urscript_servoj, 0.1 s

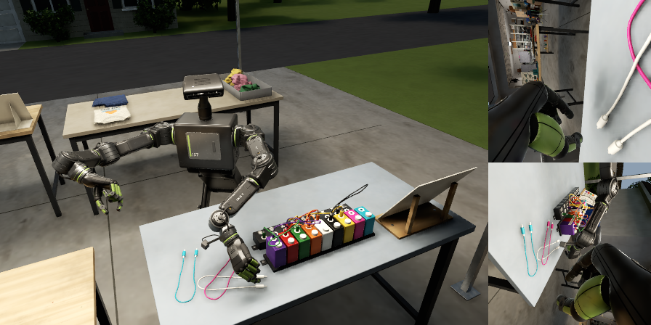R joints 93 30 -59 45 118 -89 -118, 640 -172 268, 57 39 -72, -57 82 0, 13, tips 15 27 124, 15 66 125, 7 43 74, -10 40 66, -21 39 60. L joints 94 22 -114 56 48 -75 42, 682 328 67, -10 70 -71, -99 -15 -1, 13, tips 15 -27 124, 15 -67 125, 6 -43 74, -10 -40 66, -21 -39 59. Torso joints 364. Base. Camera 1451 445 935, -86 -16 -49, -16 99 -4
servoj([1.6240, 0.5164, -1.0291, 0.7786, 2.0627, -1.5610, -2.0551]) # right
rq_move(221) # right
set_thumb([0.015, 0.027, 0.124]) # right
set_index([0.015, 0.066, 0.125]) # right
set_middle([0.007, 0.043, 0.074]) # right
set_ring([-0.010, 0.040, 0.066]) # right
set_little([-0.021, 0.039, 0.060]) # right
servoj([1.6366, 0.3772, -1.9819, 0.9810, 0.8291, -1.3128, 0.7267]) # left
rq_move(221) # left
set_thumb([0.015, -0.027, 0.124]) # left
set_index([0.015, -0.067, 0.125]) # left
set_middle([0.006, -0.043, 0.074]) # left
set_ring([-0.010, -0.040, 0.066]) # left
set_little([-0.021, -0.039, 0.059]) # left
set_torso([0.364])
set_base([0.000, 0.000, 0.0000])

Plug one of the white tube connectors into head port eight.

set_index([0.014, 0.067, 0.126]) # right
set_middle([0.006, 0.043, 0.073]) # right
servoj([1.6198, 0.3751, -1.9824, 0.9742, 0.8181, -1.3020, 0.7372]) # left
rq_move(222) # left
set_index([0.015, -0.066, 0.125]) # left
set_little([-0.022, -0.039, 0.060]) # left
set_base([0.000, 0.000, -0.0005])
